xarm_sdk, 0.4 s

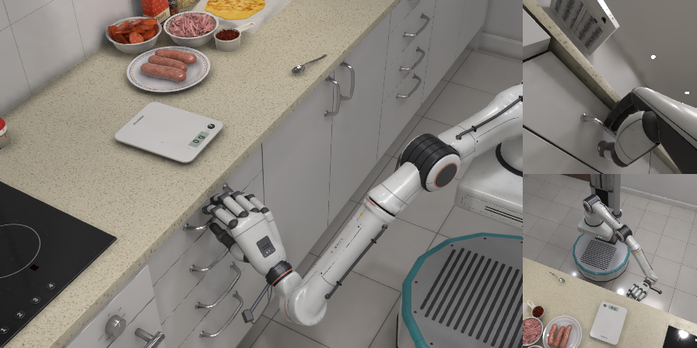R 632 555 793, 94 -28 -20, 20 -6 98, 33, tips 22 38 176, 30 92 178, 6 94 177, -18 92 173, -39 96 155. Camera -112 1458 1941, 42 -63 -66, -85 -53 -3
arm.set_servo_cartesian([632.0, 554.9, 792.6, 101.8, 0.1, 73.5])
arm.set_gripper_position(207)
arm.move_thumb(21.7, 38.4, 176.5)
arm.move_index(29.6, 91.9, 178.0)
arm.move_middle(5.9, 94.1, 177.5)
arm.move_ring(-17.6, 92.0, 172.7)
arm.move_little(-39.3, 95.9, 155.2)

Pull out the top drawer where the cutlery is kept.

arm.set_servo_cartesian([638.1, 555.6, 793.0, 101.7, 0.0, 73.8])
arm.set_gripper_position(128)
arm.move_thumb(21.3, 44.8, 176.5)
arm.move_index(29.6, 83.6, 178.0)
arm.move_middle(5.9, 87.5, 177.5)
arm.move_ring(-17.6, 83.8, 172.7)
arm.move_little(-39.3, 87.6, 155.2)
